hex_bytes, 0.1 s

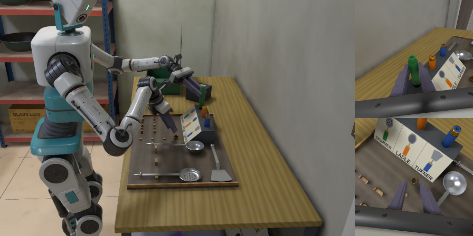R -9 720 1336, 38 89 26, 56 0 -83, 36. L 133 635 1538, 69 42 -59, -65 0 -76, 24. Base. Camera 794, 1 45 89, 100 -2 0

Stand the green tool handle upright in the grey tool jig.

8068038647FE7ED800B887E07F980B7F77FC7ECFF4800800800
